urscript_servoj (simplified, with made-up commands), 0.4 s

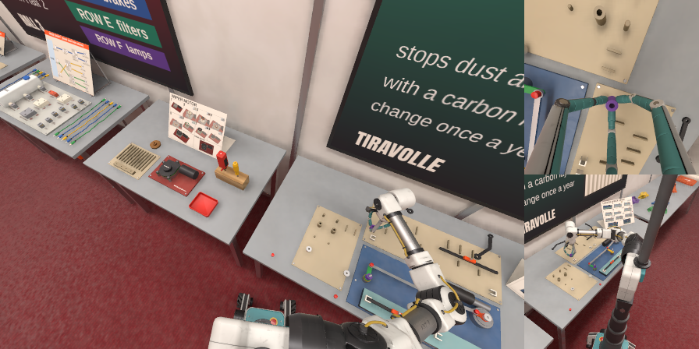R joints 34 56 -39 90 62 -92 53, 534 -480 73, -2 -1 -100, 84 -54 -1, 18, tips 0 -15 199, 13 7 199, -14 8 199. Torso joints 477. Base. Camera 48 -2 1180, 55 8 -83, 13 -99 -1
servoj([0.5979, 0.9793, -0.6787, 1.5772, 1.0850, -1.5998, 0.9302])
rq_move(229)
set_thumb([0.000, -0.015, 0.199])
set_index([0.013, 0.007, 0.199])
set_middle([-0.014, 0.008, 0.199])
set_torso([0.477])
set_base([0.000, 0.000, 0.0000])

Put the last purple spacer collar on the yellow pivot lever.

servoj([0.3272, 1.3192, -0.5564, 1.7587, 1.3017, -1.4496, 0.9795])
rq_move(251)
set_thumb([0.000, -0.005, 0.195])
set_index([-0.002, 0.000, 0.194])
set_middle([-0.001, 0.001, 0.194])
set_base([0.000, 0.000, 0.0001])
